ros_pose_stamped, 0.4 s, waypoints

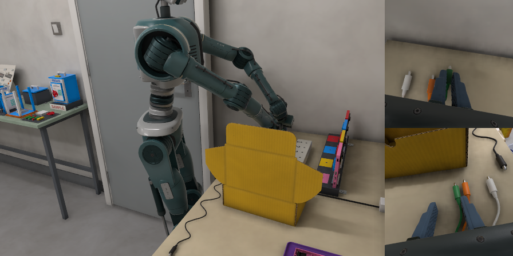R 387 -120 16, -24 -72 -65, -95 31 1, 42. L 532 262 38, 24 61 -75, 91 -42 -5, 10. Base. Camera 281 -1260 676, -13 92 -38, 99 12 -6
right_pose: {position: {x: 0.3873, y: -0.1196, z: 0.0164}, orientation: {x: 0.535, y: -0.733, z: 0.245, w: 0.341}}
right_gripper: {position: 0.0422}
left_pose: {position: {x: 0.5315, y: 0.2617, z: 0.0383}, orientation: {x: -0.793, y: -0.498, z: -0.283, w: 0.209}}
left_gripper: {position: 0.0104}
base: {forward: 0.0000, left: 0.0000, turn_left: 0.000}

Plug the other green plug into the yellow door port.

right_pose: {position: {x: 0.3796, y: -0.1176, z: 0.0164}, orientation: {x: 0.535, y: -0.733, z: 0.245, w: 0.341}}
left_gripper: {position: 0.0000}
